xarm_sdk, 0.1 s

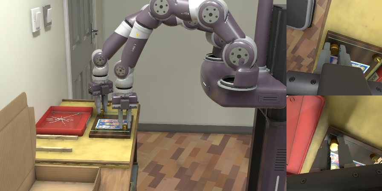R 566 -84 62, -1 0 -100, -82 -58 1, 20. L 452 80 62, -1 1 -100, 99 13 -1, 20. Base. Camera 347 1361 613, 3 -95 -32, -100 -3 1
right.set_servo_cartesian([565.9, -83.7, 62.1, 179.5, 0.2, -54.6])
right.set_gripper_position(180)
left.set_servo_cartesian([451.9, 80.3, 62.3, -179.4, -0.4, 97.7])
left.set_gripper_position(176)
base.move(0.0, 0.0, 0.0)

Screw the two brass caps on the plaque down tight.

right.set_servo_cartesian([566.0, -83.7, 62.0, 179.4, 0.2, -81.6])
right.set_gripper_position(4)
left.set_servo_cartesian([451.8, 80.2, 62.6, -179.4, -0.4, 70.7])
left.set_gripper_position(0)
base.move(0.1, -0.2, 0.0)
